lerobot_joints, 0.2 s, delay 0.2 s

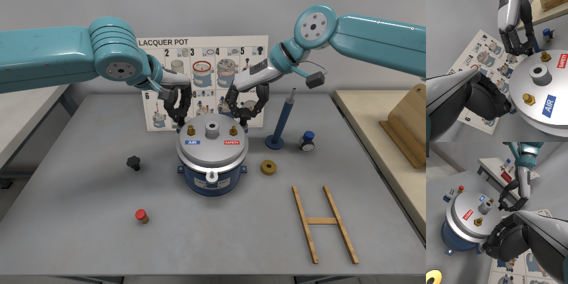R joints 106 34 -94 84 115 -58 -37, 556 -84 946, 0 -1 -100, 15 99 -1, 26, tips 16 27 124, 24 68 125, 3 68 125. L joints 107 36 -95 106 68 -61 49, 556 83 945, 0 0 -100, -88 48 1, 26, tips 18 -25 124, 18 -67 125, 3 -66 125. Torso joints 229. Base. Head 0 50. Camera 178 0 1278, 64 0 -77, 0 -100 0
{"right_j1.pos": 105.8, "right_j2.pos": 33.8, "right_j3.pos": -94.0, "right_j4.pos": 84.3, "right_j5.pos": 115.0, "right_j6.pos": -58.2, "right_j7.pos": -37.2, "right_grip.pos": 27, "right_thumb_x.pos": 15.5, "right_thumb_y.pos": 27.0, "right_thumb_z.pos": 124.2, "right_index_x.pos": 23.9, "right_index_y.pos": 67.7, "right_index_z.pos": 125.2, "right_middle_x.pos": 3.4, "right_middle_y.pos": 67.8, "right_middle_z.pos": 125.1, "left_j1.pos": 107.4, "left_j2.pos": 36.4, "left_j3.pos": -95.0, "left_j4.pos": 106.2, "left_j5.pos": 67.6, "left_j6.pos": -60.9, "left_j7.pos": 48.8, "left_grip.pos": 27, "left_thumb_x.pos": 17.9, "left_thumb_y.pos": -25.3, "left_thumb_z.pos": 124.4, "left_index_x.pos": 17.6, "left_index_y.pos": -67.0, "left_index_z.pos": 125.2, "left_middle_x.pos": 3.0, "left_middle_y.pos": -66.1, "left_middle_z.pos": 125.2, "t1.pos": 228.9, "forward.pos": 0.0, "left.pos": 0.0, "turn_left.pos": 0.0, "pan.pos": -0.1, "tilt.pos": 50.1}

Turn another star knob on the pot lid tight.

{"right_j1.pos": 117.4, "right_j2.pos": 36.0, "right_j3.pos": -108.6, "right_j4.pos": 102.0, "right_j5.pos": 84.6, "right_j6.pos": -44.8, "right_j7.pos": 27.7, "right_grip.pos": 12, "right_thumb_x.pos": 19.9, "right_thumb_y.pos": 64.7, "right_thumb_z.pos": 107.2, "right_index_x.pos": 20.6, "right_index_y.pos": 44.0, "right_index_z.pos": 116.2, "right_middle_x.pos": 4.3, "right_middle_y.pos": 52.9, "right_middle_z.pos": 119.2, "left_j1.pos": 102.0, "left_j2.pos": 37.1, "left_j3.pos": -88.6, "left_j4.pos": 92.6, "left_j5.pos": 98.4, "left_j6.pos": -55.6, "left_j7.pos": -12.9, "left_grip.pos": 12, "left_thumb_x.pos": 18.0, "left_thumb_y.pos": -64.2, "left_thumb_z.pos": 106.4, "left_index_x.pos": 19.5, "left_index_y.pos": -40.0, "left_index_z.pos": 114.2, "left_middle_x.pos": 4.7, "left_middle_y.pos": -52.0, "left_middle_z.pos": 120.1, "t1.pos": 229.8, "forward.pos": -0.1, "left.pos": -0.1, "turn_left.pos": 0.0, "pan.pos": -0.1, "tilt.pos": 50.1}
